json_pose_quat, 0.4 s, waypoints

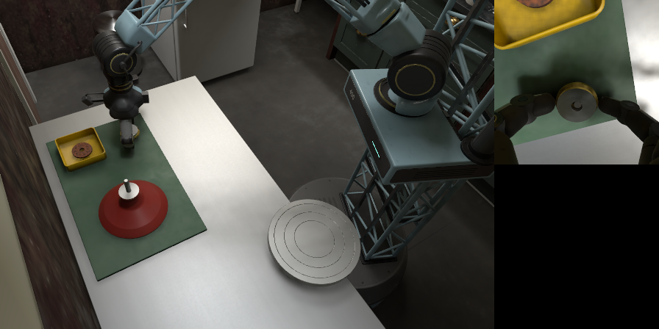R 811 -75 24, 2 0 -100, 3 -100 0, 54, tips 0 -39 162, 30 125 157, 0 38 166, -30 125 157. Camera 649 718 892, -15 -59 -79, -99 14 8
{"arm": {"position": [0.811, -0.075, 0.024], "rotation": [0.000, 1.000, 0.014, 0.010], "gripper": 0.054, "thumb": [0.000, -0.039, 0.162], "index": [0.030, 0.125, 0.157], "middle": [0.000, 0.038, 0.166], "ring": [-0.030, 0.125, 0.157]}}

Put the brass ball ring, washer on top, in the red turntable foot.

{"arm": {"position": [0.811, -0.075, 0.019], "rotation": [0.001, 1.000, 0.013, 0.011], "gripper": 0.053, "thumb": [0.000, -0.037, 0.160], "index": [0.030, 0.126, 0.157], "middle": [0.000, 0.036, 0.163]}}
